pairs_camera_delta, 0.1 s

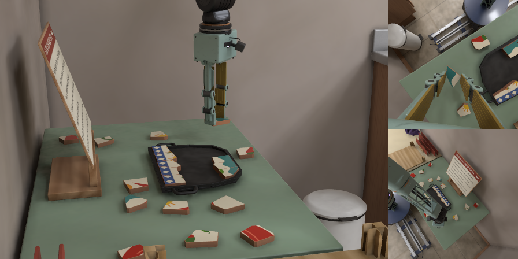R 62 -46 1668, 1 95 32, -48 28 -83, 50. Base. Camera 539, -1 -95 -30

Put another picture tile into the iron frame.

position x=-3 y=+17 z=-51 rotation rx=-0.8 ry=+17.1 rz=+5.4 grip=-4 | base forward=+0 left=+0 turn_left=+0.0
